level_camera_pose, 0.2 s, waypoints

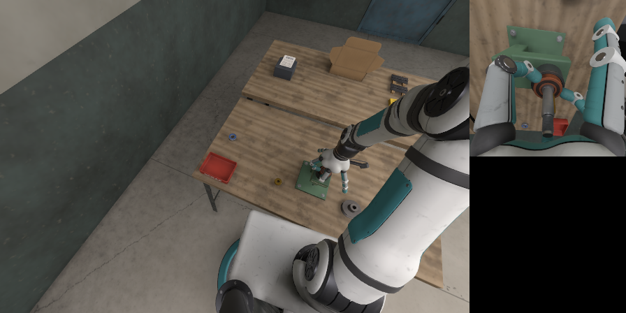R 382 756 357, 0 100 0, -95 0 -30, 41, tips 0 -29 132, 99 -32 140, 17 23 132, -16 22 132, -99 -32 140. Camera 924, 0 87 50, 100 0 0
R595689339500600500405500470041t500500500i500500500m500500500r500500500l500500500

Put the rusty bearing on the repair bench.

R596688339500600500400500491026t500522483i495502504m486481485r513482486l506502504
